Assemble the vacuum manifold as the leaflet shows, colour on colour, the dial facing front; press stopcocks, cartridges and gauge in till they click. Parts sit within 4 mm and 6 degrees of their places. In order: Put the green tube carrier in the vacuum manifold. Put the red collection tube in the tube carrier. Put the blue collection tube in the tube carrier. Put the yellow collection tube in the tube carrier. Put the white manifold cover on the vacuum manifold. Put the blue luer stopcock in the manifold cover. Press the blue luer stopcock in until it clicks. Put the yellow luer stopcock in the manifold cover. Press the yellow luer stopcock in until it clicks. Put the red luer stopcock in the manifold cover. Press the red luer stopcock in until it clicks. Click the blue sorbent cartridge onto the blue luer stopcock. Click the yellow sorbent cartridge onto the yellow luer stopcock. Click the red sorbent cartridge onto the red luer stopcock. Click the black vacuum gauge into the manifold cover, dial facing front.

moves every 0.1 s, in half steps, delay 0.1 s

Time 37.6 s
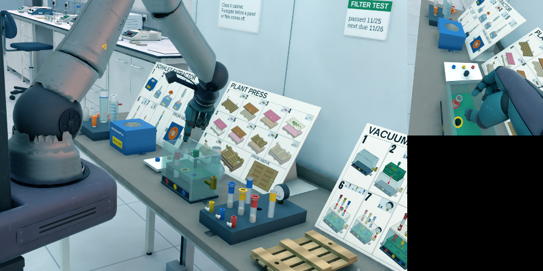C517 R498596569479598503501498600014t515526624i515567626m506544574r490541565l478540558e466487494

R599506412488498485500l501499501e524504485
R600506410486498485500r500500501e528506485
R600508410486498483500
R599508412486498483500
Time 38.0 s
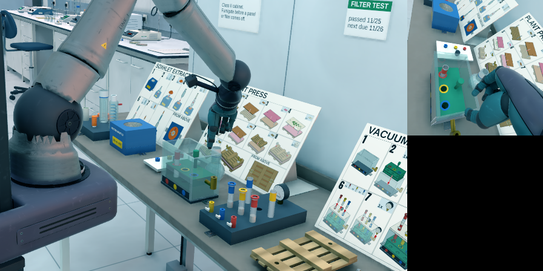C517 R513596557487599497501503600014t515526624i515567626m506544574r490540566l479539559e469487492

R599508412486498483500
R591516419488498485500
R578532429491498489500
R556550447493498491500
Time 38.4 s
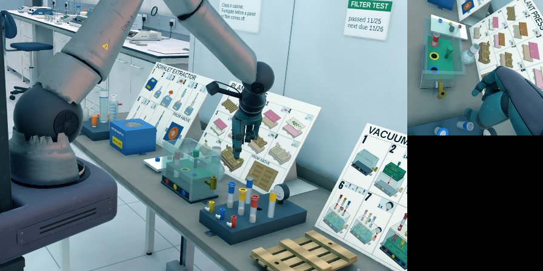C517 R532599541497599489500511599014t515526624i515567626m506544574r490540566l479539560e475490491

R535562468
R516562484e537530506
R503554494
R500538496
